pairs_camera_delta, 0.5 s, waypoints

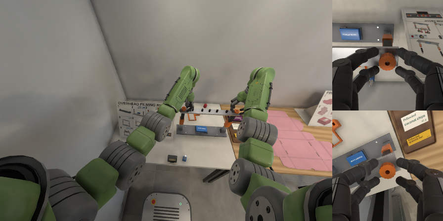R 456 -3 753, 0 64 77, 90 34 -28, 28, tips 18 -22 146, 18 22 146, -18 22 146, -18 -22 147. L 117 -15 775, 0 63 77, -100 -6 5, 29, tips 19 23 146, 18 -22 147, -18 -22 147, -18 22 147. Base. Camera 1667, 0 -63 -77

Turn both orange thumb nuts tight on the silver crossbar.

R: position x=+0 y=+5 z=+6 rotation rx=+0.4 ry=-12.9 rz=-16.2 grip=+1 thumb thumb_x=+0 thumb_y=+0 thumb_z=+0 index index_x=+0 index_y=+0 index_z=+0 middle middle_x=+0 middle_y=+0 middle_z=+0 ring ring_x=+0 ring_y=+0 ring_z=+0 | L: position x=+0 y=+1 z=+0 rotation rx=-0.1 ry=-24.7 rz=-30.6 grip=+1 thumb thumb_x=+0 thumb_y=+0 thumb_z=+0 index index_x=+0 index_y=+0 index_z=+0 middle middle_x=+0 middle_y=+0 middle_z=+0 ring ring_x=+0 ring_y=+0 ring_z=+0 | base forward=+0 left=+0 turn_left=+0.0
